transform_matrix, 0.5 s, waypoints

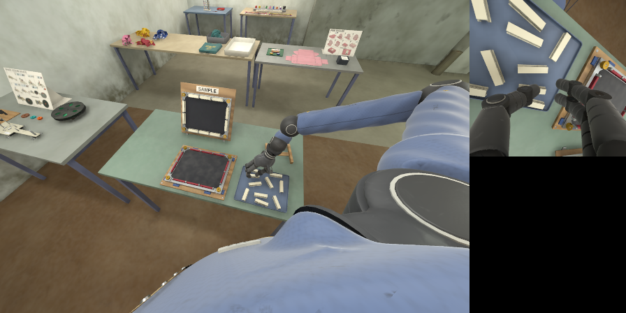R 511 -318 94, 11 32 -94, 24 91 34, 28, tips 0 -26 177, 15 24 178, -15 24 178. Base. Camera 123 -39 871, 56 -23 -80, -39 -92 0
matrix: -0.965 0.241 0.107 0.511 0.263 0.909 0.323 -0.318 -0.019 0.340 -0.940 0.094; gripper: 0.028; thumb: 0.000 -0.026 0.177; index: 0.015 0.024 0.178; middle: -0.015 0.024 0.178
base: 0.000 0.000 0.000

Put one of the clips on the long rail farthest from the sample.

matrix: -0.999 0.045 0.006 0.461 0.045 0.999 0.031 -0.403 -0.005 0.031 -0.999 0.063
